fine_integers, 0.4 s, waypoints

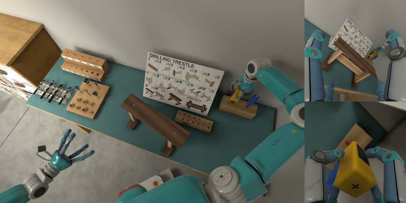R 355 -665 188, 0 1 -100, 63 -78 -1, 53, tips 0 -34 123, 33 0 123, 0 33 123, -32 0 123. L 419 132 309, 45 -89 -8, 5 -7 100, 126, tips 0 73 123, 73 0 123, 0 -73 123, -73 0 123. Base. Camera 116 -114 1025, 42 -13 -90, -42 -91 -7
35507,-66542,18751,-29520,-10417,-74,5316,0,-3388,12306,3300,0,12267,0,3268,12268,-3237,0,12263,41902,13163,30856,16142,3949,3464,12610,0,7278,12326,7259,0,12317,0,-7257,12335,-7256,0,12293,0,0,0

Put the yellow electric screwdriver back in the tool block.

35347,-66305,24355,-29519,-10412,-82,5433,0,-3428,12251,3364,0,12273,0,3364,12277,-3367,0,12282,41881,13181,30863,16143,3949,3466,12610,0,7270,12329,7268,0,12311,0,-7302,12287,-7318,0,12301,10,-1,0
